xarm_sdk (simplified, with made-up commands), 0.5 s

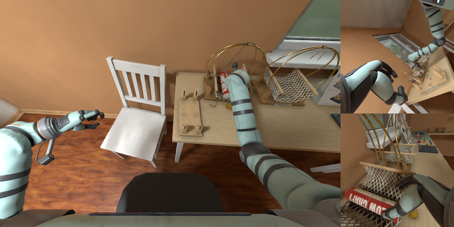R 621 -355 881, 69 6 -72, -13 -97 -21, 65, tips 13 1 105, 18 78 106, 4 79 105. L 334 235 999, 39 -59 -70, -29 64 -71, 15, tips 14 -20 91, 14 -59 92, 5 -36 62. Base. Head 0 50. Camera 132 1 1358, 54 0 -84, 0 -100 0
right.set_servo_cartesian([621.3, -355.0, 880.8, -163.9, -41.2, -18.4])
right.set_gripper_position(687)
right.move_thumb(12.7, 0.6, 104.7)
right.move_index(18.2, 78.0, 105.5)
right.move_middle(3.7, 78.8, 105.1)
left.set_servo_cartesian([334.5, 234.9, 998.7, -134.7, 4.5, -150.9])
left.set_gripper_position(159)
left.move_thumb(13.9, -19.9, 90.5)
left.move_index(14.0, -58.9, 91.6)
left.move_middle(5.2, -36.4, 62.4)
base.move(0.0, 0.0, 0.0)
head.move(0.0, 50.0)

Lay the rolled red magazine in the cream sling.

right.set_servo_cartesian([508.7, -344.9, 921.1, -164.1, -41.1, -18.5])
right.set_gripper_position(689)
right.move_thumb(12.9, 0.6, 104.7)
right.move_index(18.2, 77.5, 105.5)
right.move_middle(3.8, 78.5, 105.1)
left.set_servo_cartesian([334.2, 234.9, 998.8, -134.7, 4.5, -150.9])
left.set_gripper_position(158)
left.move_thumb(14.1, -19.6, 89.9)
left.move_index(13.8, -58.8, 91.7)
left.move_middle(5.3, -36.4, 62.5)
base.move(-0.1, 0.0, 0.0)
